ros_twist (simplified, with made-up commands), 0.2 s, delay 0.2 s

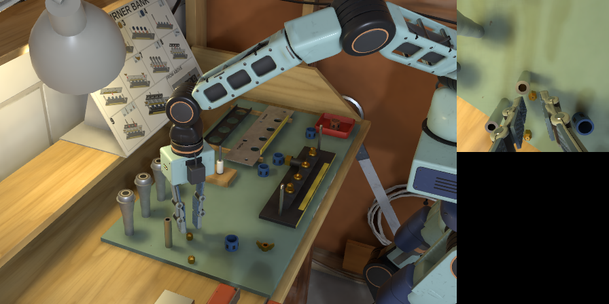R 511 355 64, 0 0 -100, -61 -79 0, 24. Base. Camera 55 1199 835, 34 -78 -53, -91 -41 2

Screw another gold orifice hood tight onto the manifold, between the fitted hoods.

twist: {linear: {x: 0.000, y: 0.001, z: -0.046}, angular: {x: 0.00, y: 0.00, z: 0.00}}
gripper: {position: 0.024}
cmd_vel: {linear: {x: 0.000, y: 0.000}, angular: {z: 0.00}}
